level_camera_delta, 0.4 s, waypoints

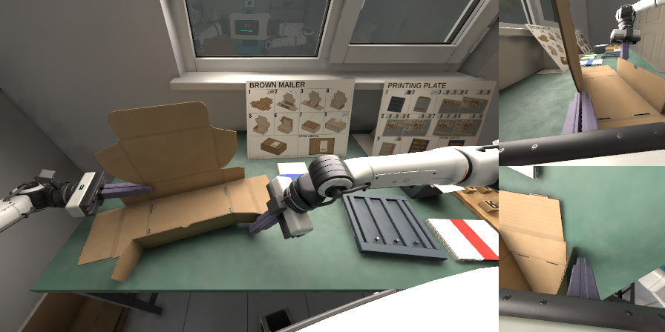R 16 450 216, -50 87 3, 24 17 -95, 0. L -319 416 331, 94 20 28, 29 -2 -96, 3. Base. Head -16 44. Camera 1206, 0 69 72, 100 0 0

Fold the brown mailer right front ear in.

R485497567507470505501 L501500500500500500497 B501500500 E501500
